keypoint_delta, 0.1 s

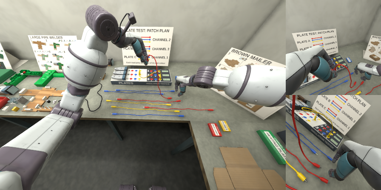R 253 513 449, 2 100 -1, -14 1 99, 14, tips 22 34 153, 23 81 154, 9 55 92. L 14 280 468, 50 86 -12, -17 -4 -98, 0, tips 23 -45 153, 25 -71 155, 9 -56 78. Base. Camera 1352, 0 78 63, 100 0 0

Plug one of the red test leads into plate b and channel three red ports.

R503499502499500502499500493t500506499i500495499m500500499 L513487501500499500500499500t503484495i502515495m500500500 B500500500
